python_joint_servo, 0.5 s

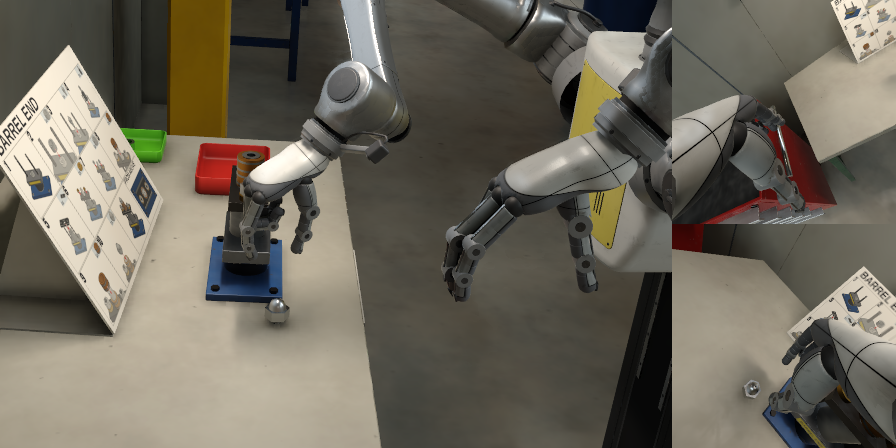R joints 114 33 -107 116 60 -56 107, 595 94 112, 1 0 -100, 97 26 1, 30, tips 13 19 134, 16 83 136, 7 47 80, -11 44 71. L joints -8 88 54 123 95 -98 30, 417 531 319, 0 0 -100, -100 0 0, 104, tips 9 10 133, 25 -112 135, 7 -113 135, -11 -113 131. Torso joints 589. Base. Camera 725 1292 750, -16 -88 -44, -99 13 8
right.servo_j([1.989, 0.571, -1.872, 2.022, 1.041, -0.985, 1.868])
right.gripper.move(0.030)
right.move_thumb(0.013, 0.019, 0.134)
right.move_index(0.016, 0.083, 0.136)
right.move_middle(0.007, 0.047, 0.080)
right.move_ring(-0.011, 0.044, 0.071)
left.servo_j([-0.131, 1.529, 0.944, 2.145, 1.661, -1.718, 0.522])
left.gripper.move(0.104)
left.move_thumb(0.009, 0.010, 0.133)
left.move_index(0.025, -0.112, 0.135)
left.move_middle(0.007, -0.113, 0.135)
left.move_ring(-0.011, -0.113, 0.131)
torso.move(0.589)
base.move(0.000, 0.000, 0.000)

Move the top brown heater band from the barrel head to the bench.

right.servo_j([2.133, 0.770, -1.838, 2.074, 1.298, -1.095, 1.823])
right.gripper.move(0.031)
right.move_thumb(0.013, 0.018, 0.134)
right.move_index(0.016, 0.084, 0.136)
right.move_middle(0.007, 0.047, 0.079)
left.servo_j([-0.132, 1.529, 0.943, 2.145, 1.660, -1.717, 0.522])
